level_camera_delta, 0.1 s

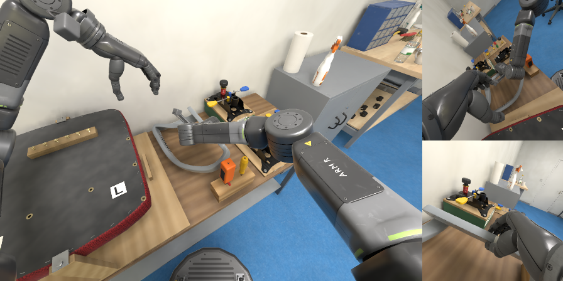R -5 533 537, -2 89 46, 78 -28 57, 15, tips 15 29 125, 22 59 125, 4 59 125, -13 59 122, -28 57 109. L -195 246 390, -9 99 -4, -85 -10 -52, 74, tips 15 -2 124, 21 -91 125, 4 -92 125, -12 -93 122, -28 -94 108. Base. Head 0 48. Camera 718, 0 75 66, 100 0 0

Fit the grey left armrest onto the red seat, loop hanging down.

R489479494510496489485t504532487i498484494m500493497r500495498l500500500 L510506517499492503501t500500500i500500500m500500500r500500500l500500500
